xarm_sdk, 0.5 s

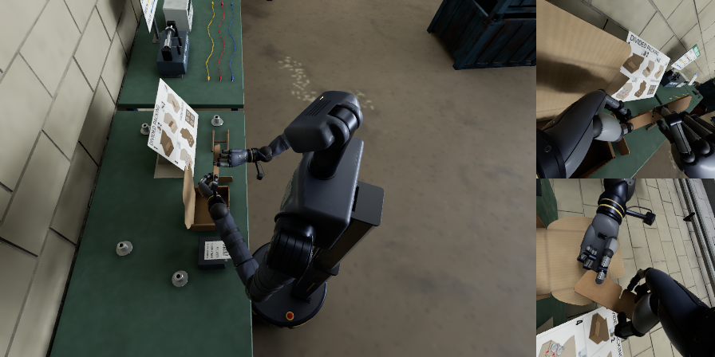R 469 -174 219, 95 10 -28, 10 78 62, 29, tips 15 17 109, 16 77 110, 6 45 63, -10 43 56, -22 42 51. L 459 -120 179, 0 -94 -34, -98 -7 19, 0, tips 15 -41 124, 23 -54 125, 7 -54 125, -10 -40 59, -21 -40 54. Base. Camera 98 477 1284, 10 -51 -85, -95 -30 7
right.set_servo_cartesian([468.9, -173.7, 219.1, 114.6, 47.0, 114.5])
right.set_gripper_position(255)
right.move_thumb(15.0, 17.0, 109.1)
right.move_index(16.2, 76.9, 110.3)
right.move_middle(6.1, 44.6, 63.0)
right.move_ring(-9.9, 42.9, 55.9)
right.move_little(-21.8, 41.8, 50.8)
left.set_servo_cartesian([459.0, -119.8, 178.5, 151.3, -67.1, -59.2])
left.set_gripper_position(0)
left.move_thumb(15.1, -40.7, 124.3)
left.move_index(23.5, -53.8, 125.3)
left.move_middle(6.8, -54.4, 125.0)
left.move_ring(-9.5, -40.1, 59.4)
left.move_little(-21.0, -39.9, 53.8)
base.move(0.0, 0.0, 0.0)

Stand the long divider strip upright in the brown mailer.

right.set_gripper_position(308)
right.move_thumb(14.4, 13.6, 115.7)
right.move_index(16.0, 81.8, 118.7)
right.move_ring(-10.0, 43.2, 56.4)
right.move_little(-21.5, 41.8, 50.9)
left.set_servo_cartesian([458.9, -119.7, 178.5, 151.3, -67.1, -59.2])
left.move_thumb(16.2, -53.7, 119.1)
left.move_index(21.9, -46.5, 122.5)
left.move_middle(6.1, -49.0, 122.4)
left.move_ring(-10.5, -41.8, 56.5)
left.move_little(-21.0, -40.4, 51.8)
base.move(-0.1, 0.0, 0.0)
